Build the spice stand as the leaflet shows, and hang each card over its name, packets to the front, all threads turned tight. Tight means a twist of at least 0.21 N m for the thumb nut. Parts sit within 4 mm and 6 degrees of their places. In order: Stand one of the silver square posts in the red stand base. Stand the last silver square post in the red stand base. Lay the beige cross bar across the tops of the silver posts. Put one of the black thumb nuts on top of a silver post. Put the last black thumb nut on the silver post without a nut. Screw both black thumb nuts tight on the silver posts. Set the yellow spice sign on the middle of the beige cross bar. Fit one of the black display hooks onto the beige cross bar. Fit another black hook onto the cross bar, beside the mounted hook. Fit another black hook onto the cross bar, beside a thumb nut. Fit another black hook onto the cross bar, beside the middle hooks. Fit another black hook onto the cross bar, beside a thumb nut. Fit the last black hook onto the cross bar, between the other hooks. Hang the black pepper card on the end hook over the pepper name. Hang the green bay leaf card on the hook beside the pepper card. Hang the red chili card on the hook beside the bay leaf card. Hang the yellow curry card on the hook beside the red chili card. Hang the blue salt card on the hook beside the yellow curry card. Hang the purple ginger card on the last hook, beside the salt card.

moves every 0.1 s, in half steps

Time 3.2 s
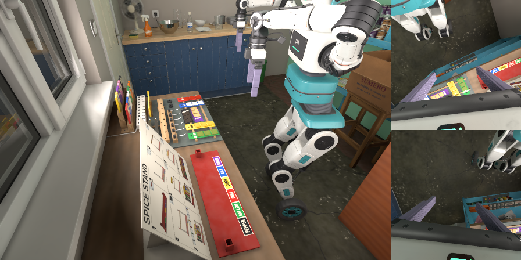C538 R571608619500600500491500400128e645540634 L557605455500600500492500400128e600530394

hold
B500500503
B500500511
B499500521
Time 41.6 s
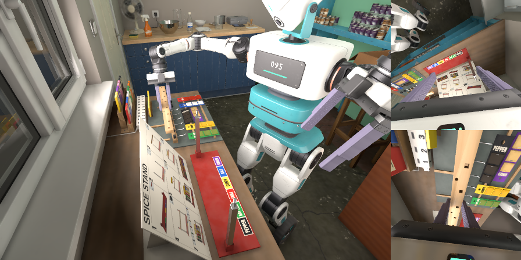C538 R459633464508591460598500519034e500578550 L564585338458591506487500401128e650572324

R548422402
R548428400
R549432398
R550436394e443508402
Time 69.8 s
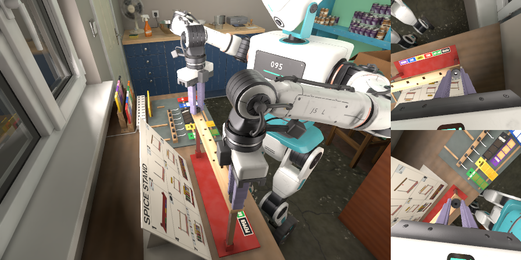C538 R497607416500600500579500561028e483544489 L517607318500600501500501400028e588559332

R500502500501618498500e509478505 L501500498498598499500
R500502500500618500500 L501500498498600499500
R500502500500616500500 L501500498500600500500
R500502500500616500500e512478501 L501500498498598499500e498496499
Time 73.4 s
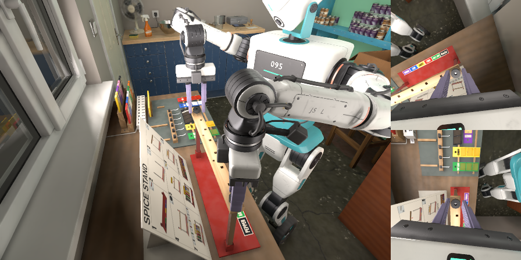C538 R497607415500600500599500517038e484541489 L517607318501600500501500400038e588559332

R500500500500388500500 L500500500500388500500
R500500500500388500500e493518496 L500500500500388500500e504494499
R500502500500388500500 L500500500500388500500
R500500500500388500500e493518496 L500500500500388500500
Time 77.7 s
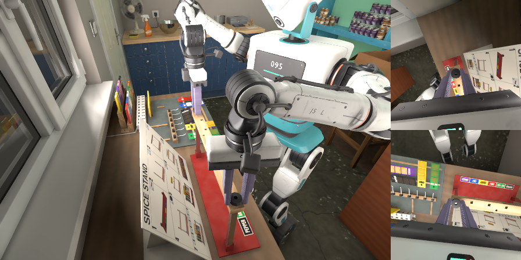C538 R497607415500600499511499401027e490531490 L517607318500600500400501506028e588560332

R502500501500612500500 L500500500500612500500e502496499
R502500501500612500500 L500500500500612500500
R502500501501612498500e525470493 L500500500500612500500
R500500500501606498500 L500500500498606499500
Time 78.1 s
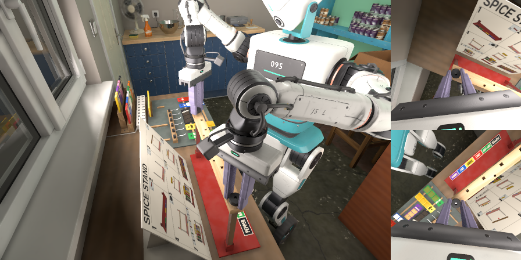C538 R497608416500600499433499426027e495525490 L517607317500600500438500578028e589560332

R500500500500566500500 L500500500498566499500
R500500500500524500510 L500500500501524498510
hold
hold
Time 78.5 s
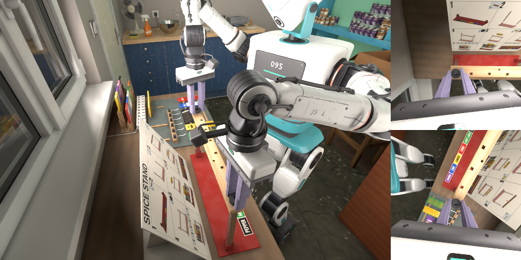C538 R497608416500600499414499449035e497522489 L517607318500600500464500593027e588560332

hold
hold
hold
R500500500500492500500 L500500500500492500500
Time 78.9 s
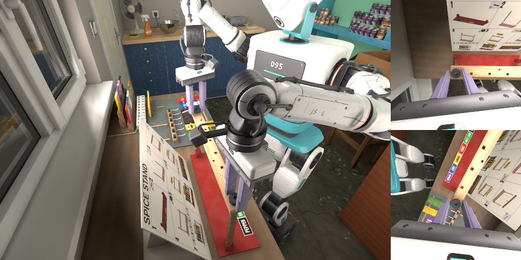C538 R497608416500600499414499449037e497522489 L517607318500600500464500593038e588560332

R502500501500452500500 L500500500500452500500
R500500500500410500500e480524504 L500500500500410500500e502494501
R498500499500392500500 L500500500500392500500
R500500500500388500500 L501500498500388500500
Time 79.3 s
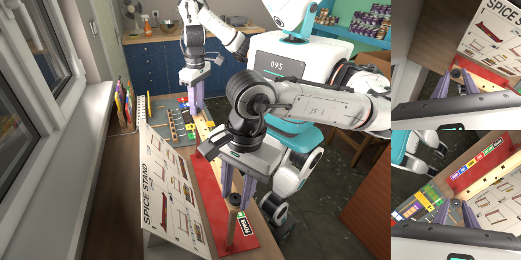C538 R497607416500600499454499411037e493527490 L517607317500600500420500560038e588560332

R500500500500388500500e480528503 L500500500500388500500
R500500500500388500500 L500500500500388500500
R500500500500388500500e484524499 L502500501500388500500e502494501
R500500500500388500500 L502500501500388500500
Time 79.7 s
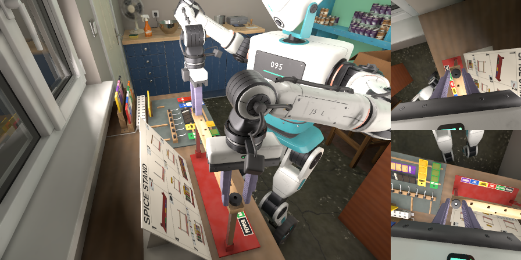C538 R497607416501600499536499407037e489533490 L518607317500600500402500480038e588560332

R500500500500388500500 L500498500500388500500
R500500500500388500500e487522496 L500500500500388500500
R500500500500388500500 L499502502500388500500
R500500500500388500500 L502500501500388500500e500494500
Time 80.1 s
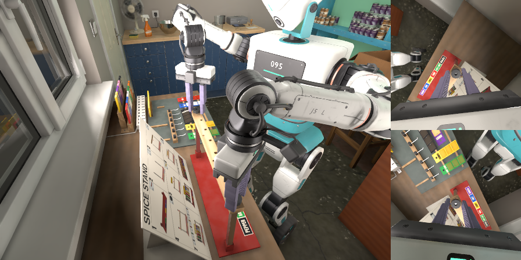C538 R497607416501600500590499456037e485539490 L517607317500600500441500419038e588560332

R500502500500388500500e491520495 L502500501500388500500
R500500500499388502500 L500500500500386500500
R500500500499388502500 L499500502502388501500
R500500500500388500500e493518496 L499500502502388501500
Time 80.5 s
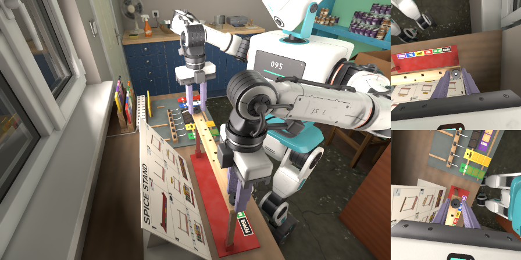C538 R497607416500600500588500547037e483544489 L518607318500600501531501405038e589559332

R500500500500388500500 L500500500500388500500
R500500500500388500500 L500500500500388500500e500492500
R499500502500388500500 L500500500500388500500
R500500500500388500500e495514496 L498498499500388500500
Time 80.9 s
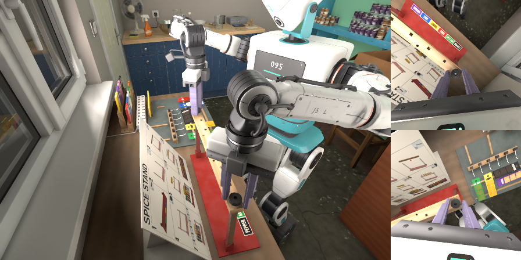C538 R497607416500600501533500594037e481548488 L518607318500600501587500451038e589558332

R500500500500388500500 L500500500500388500500
R501500498500388500500 L500500500500386500500
R500502500500388500500e496514499 L500502500500386500500e502498499
R500500500500388500500 L498502499499388502500
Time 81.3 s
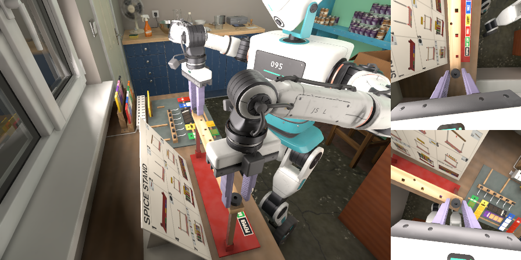C538 R497607416500600500452499587037e480551488 L518607318500600500594500533038e589558332

R500500500500388500500 L500500500499388502500
R500500500500394500500e496514499 L500500500502396501500e502496501
R500500500500434500500 L500500500502436501500
R500500500500478500462 L500498500500476500462
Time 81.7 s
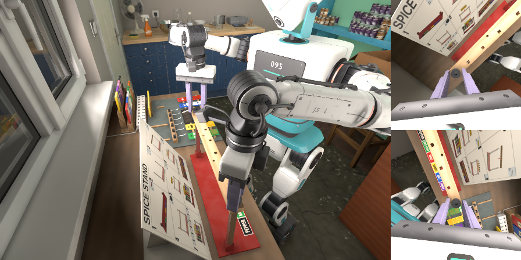C538 R497607416499600500403499525037e479554487 L517607318499600500542500591038e590558332

R500500500
R498500499500500500500
hold
R500500500
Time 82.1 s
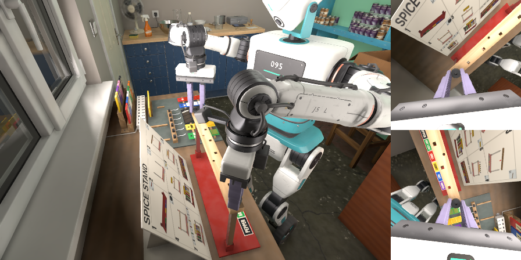C538 R497607416499600500403499524027e479554487 L517607318500600500540500592028e589558332

hold
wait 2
R500500500500548500500 L500500500500548500500
R500500500500594500500 L500500500500594500500
R500500500500610500500e505482506 L500500500500610500500
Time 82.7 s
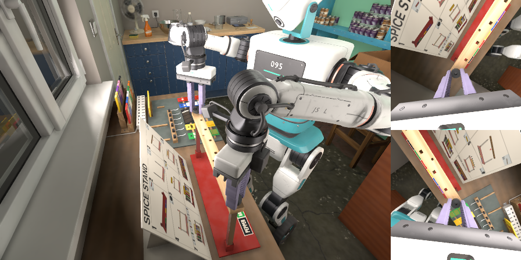C538 R497607416500600500417500555027e480554487 L517607318499600500569500573028e589558332

R500500500500612500500 L500500500500612500500
R500500500500612500500e507480504 L500500500500614500500e500498500
R500500500500612500500 L500500500500612500500
R499500502500612500500 L500500500500612500500
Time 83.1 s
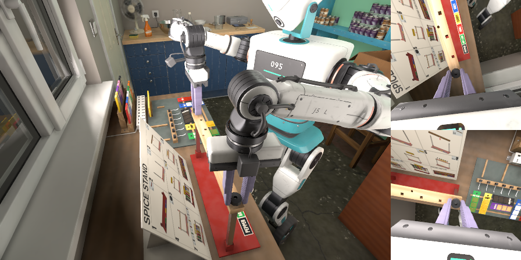C538 R497608415500600500486500599027e481549488 L517607318499600501600501497028e589559332

R499500502502614501500e508480502 L500500500498612499500
R499500502502614501500 L500500500498612499500
R500500500502612501500 L500500500500614500500e498496501
R500500500500612500500 L500500500501614498500
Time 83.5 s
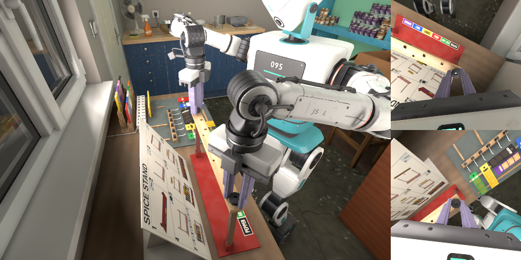C538 R497608416500600500557500582027e482546489 L517607318499600501572501431028e589559332

R499500502500612500500e510476503 L500500500498612499500
R499500502500612500500 L500500500498612499500
R500500500502612501500 L501500498498612499500
R500500500502612501500e512476501 L501500498498612499500
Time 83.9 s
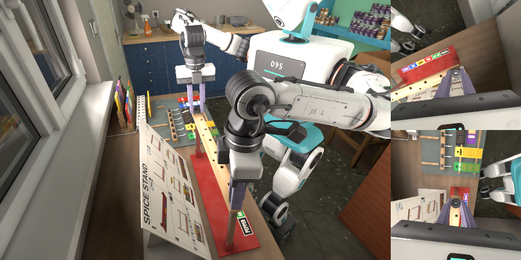C538 R497608416501600500600499502027e484541490 L517607318500600501485501401028e588560332

R500500500500612500500 L501500498500612500500e502496501
R501500502500612500500 L501500498500614500500
R501500502502612501500 L501500498498614499500
R499500502502612501500e516474501 L501500498498612499500
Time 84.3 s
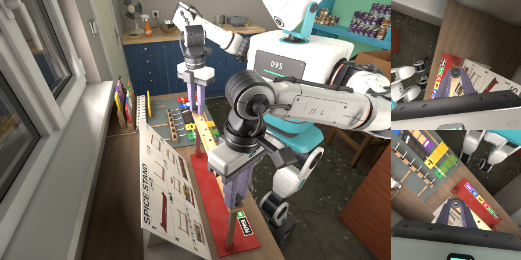C538 R497608416501600499568499427027e486536490 L517607318501600500416500446027e588560332

R500500500500614500500 L501500498500612500500
R500500500500614500500e519470499 L501500498500612500500e502496499
R500500500502612501500 L500500500498612499500
R502500501500612500500 L502500501498612499500
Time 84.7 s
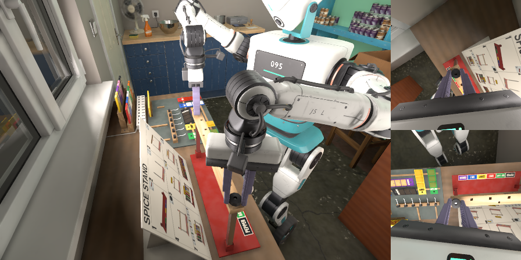C538 R497608416500600499490499401027e491530490 L517607318500600500404500527027e588560332

R502500501500612500500e523470499 L500500500498612499500
R500500500500612500500 L500500500498612499500
R500500500500604500500e524470495 L501500498498606499500e502496501
R500500500500566500500 L501500498498566499500
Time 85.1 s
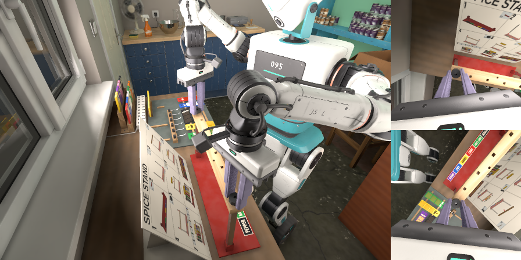C538 R497608416500600499420499440027e496524489 L517607318500600500454500589027e589560332

R500500500500524500511 L501500498498524499511
hold
hold
hold
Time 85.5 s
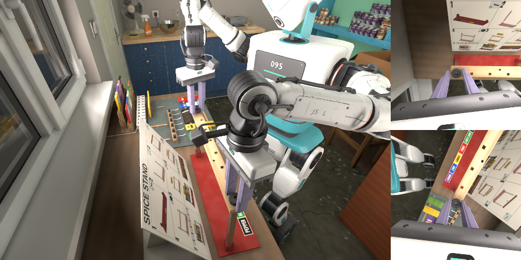C538 R497608416500600500414499449029e496523489 L517607317500600500464500593038e589560332

hold
hold
R500500500500492500500 L499500502500492500500
R500500500500452500500 L500500500500452500500
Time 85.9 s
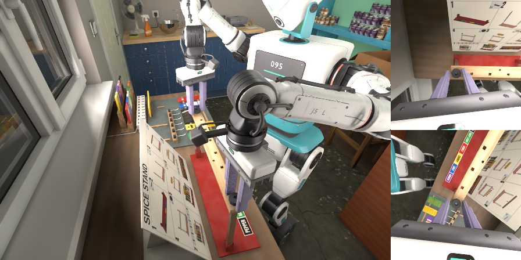C538 R497608416500600500415499447038e496523489 L517607318500600499462501592038e589560332

R500500500500410500500e480524504 L500500500502412501500
R500500500500392500500 L500500500502392501500
R500500500500388500500e478528504 L500500500500388500500
R499500502500388500500 L500502500500388500500
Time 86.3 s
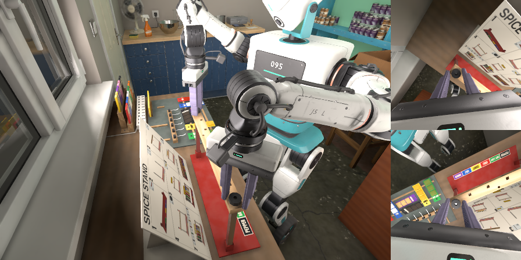C538 R497608416500600499474499403038e491529490 L517607318500600500409500542038e589560332

R500500500500388500500 L500502500500388500500e499494502
R500502500500388500500e484526497 L500500500500388500500
R500500500502388501500 L500498500500388500500
R500500500500388500500 L500498500500386500500
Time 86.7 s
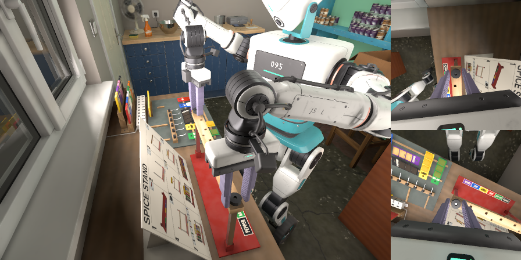C538 R497608416500600500555500417038e487535490 L517607318500600500408500461038e588559332

R500500500500388500500e488524499 L500500500500386500500
R500500500500388500500 L500500500500388500500
R500500500500388500500e491518495 L502500501502388501500e502496501
R500500500500388500500 L500500500502388501500
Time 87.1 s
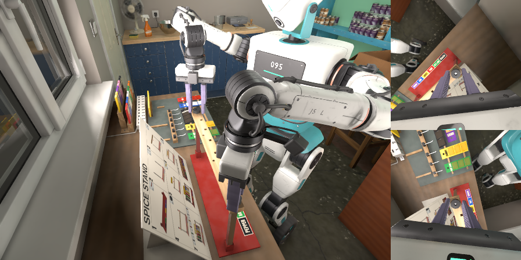C538 R497608416501600500599499486038e485540490 L517607318500600500469501405038e588559332

R500500500500388500500 L500500500500388500500
R500500500500388500500e491520495 L500500500500388500500
R500500500500388500500 L501500498500388500500
R500500500499388502500e493516496 L500500500500388500500e502494501
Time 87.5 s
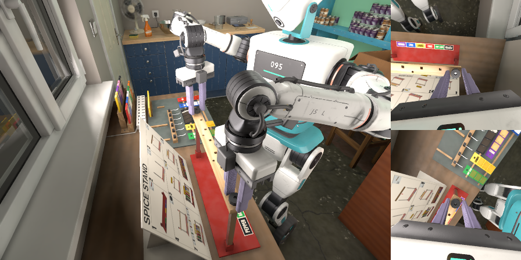C538 R497608416500600500576499565038e482545489 L517607318500600500551500414038e588560332

R500502500500388500500 L500502500500388500500
R498500499500388500500e495514496 L500500500500388500500
R498500499500388500500 L500500500502388501500
R500500500500388500500 L499500502500388500500
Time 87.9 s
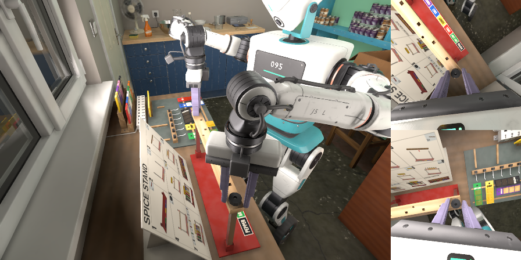C538 R497608416500600501502499600038e481549488 L517607318500600501598500480038e589559332

R500500500500388500500e495518496 L500500500500388500500e504494499
R500500500500388500500 L500500500499388502500
R500500500500388500500e496514499 L500498500499386502500
R502502501500388500500 L500500500500388500500
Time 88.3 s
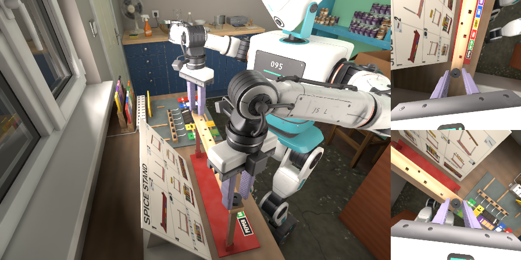C538 R497608416499600500427499568038e480553487 L517607318499600500579501561038e590558332

R500500500500396500500 L500500500500396500500
R500500500500434500500 L500500500500434500500
R500500500500476500462 L500502500502476501462e500494500
hold
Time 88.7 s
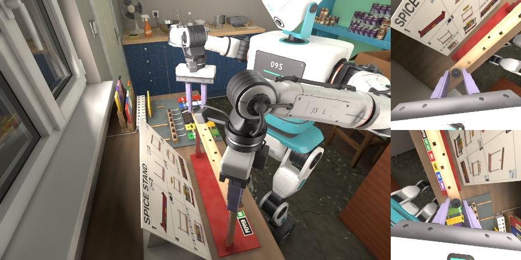C538 R497608416499600500403499524038e479555487 L517607318500600500540500591038e589558332

hold
hold
hold
hold
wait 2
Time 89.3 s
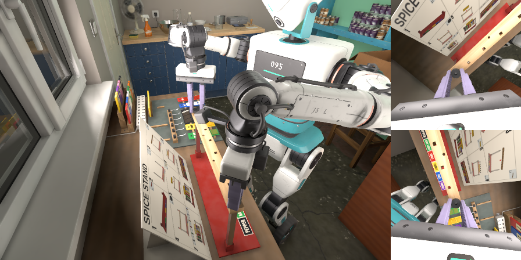C538 R497608416499600500403499524027e479555487 L517607318500600500540500592027e589558332

R500500500500546500500e503488503 L500500500500548500500
R500500500500594500500 L500500500500594500500
R500500500500612500500e505482504 L500500500500610500500
R500500500500612500500 L500500500500612500500
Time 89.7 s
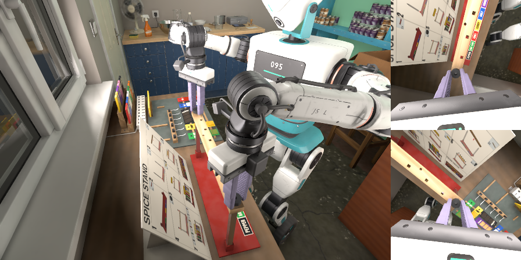C538 R497608416500600500438500578027e480553488 L517608318499600501588500548027e589559332

R500500500500612500500e505482504 L500500500498612499500
R500500500500612500500 L502500501498612499500
R500500500500612500500e506480502 L502500501500612500500e500496500
R500500500502612501500 L501500498500612500500
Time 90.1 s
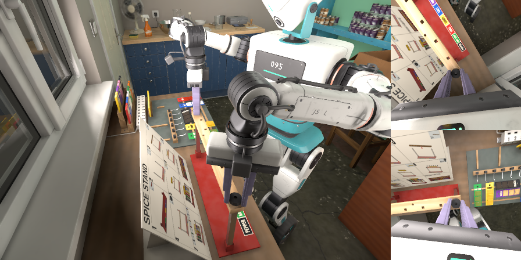C538 R497608415500600500517500599027e481549488 L517608318499600501594501466027e589559332

R500500500502612501500 L500500500498612499500
R499500502502612501500e508480502 L500500500498612499500
R499500502502612501500 L500500500498614499500
R499500502502612501500e510476503 L501500498498614499500
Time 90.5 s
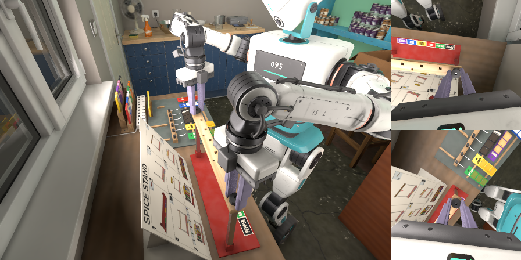C538 R497608415500600500585499553027e482545489 L517608318500600501537501407027e589560332

R499500502502612501500 L501500498498612499500
R499500502502612501500 L501500498498612499500e498494501
R499500502502612501500 L501500498498612499500
R499500502502612501500e514474502 L501500498498612499500
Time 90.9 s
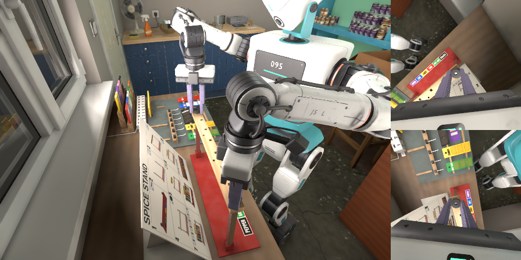C538 R497608415501600500596499472027e484541490 L517608318500600501455501411027e588559332

R499500502502612501500 L501500498498612499500
R501500502502612501500 L501500498498612499500
R501500502502612501500e515472500 L501500498498612499500e502496499
R501500502502612501500 L501500498498612499500
